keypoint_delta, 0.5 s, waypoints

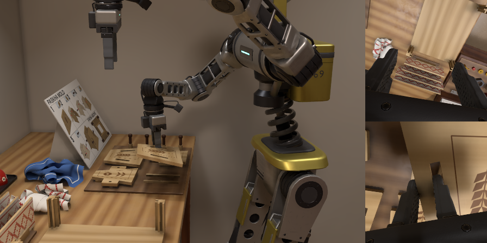R -86 514 1501, 7 100 -3, 32 -5 -95, 20. L -170 157 1094, -1 100 7, 4 7 -100, 74. Base. Camera 1388, 0 27 96, 100 0 0

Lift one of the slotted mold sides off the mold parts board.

R508423422442493456437497497 L511526482486503544516491503 B500500500
